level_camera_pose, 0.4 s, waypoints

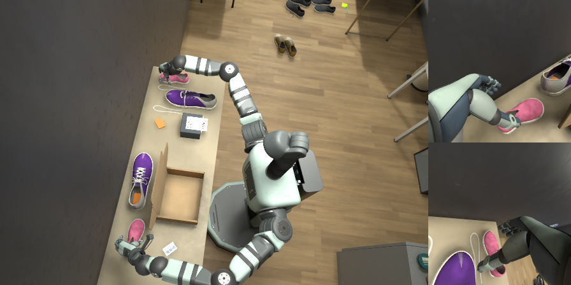R -149 1287 934, 1 100 -1, -57 1 82, 76, tips 13 -5 105, 18 83 106, 3 84 105, -10 84 102. L -232 1280 99, 5 90 43, 99 -1 -11, 71, tips 13 3 104, 18 -82 105, 3 -81 105, -10 -82 102. Base. Camera 2364, 8 91 40, 100 -9 0
R463822483501600499443501582076t500500500i500500500m500500500r500500500 L442820275505590543599499489071t500500500i500500500m500500500r500500500 B500500500

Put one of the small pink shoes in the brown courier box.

R477836511501600499479501598076i500499500 L437839275507587549599500486072
